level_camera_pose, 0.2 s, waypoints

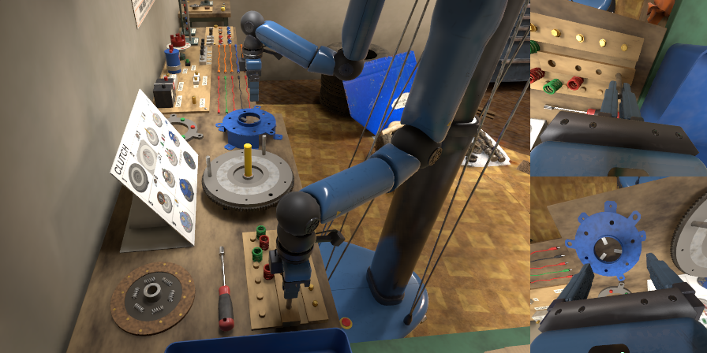R -34 542 1153, 0 100 0, 10 0 -99, 94. L 62 651 434, 0 100 0, 13 0 -99, 11. Base. Camera 742, 1 63 78, 100 -1 0
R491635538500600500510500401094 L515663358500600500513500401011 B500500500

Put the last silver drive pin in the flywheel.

L515659359500600500513500401000
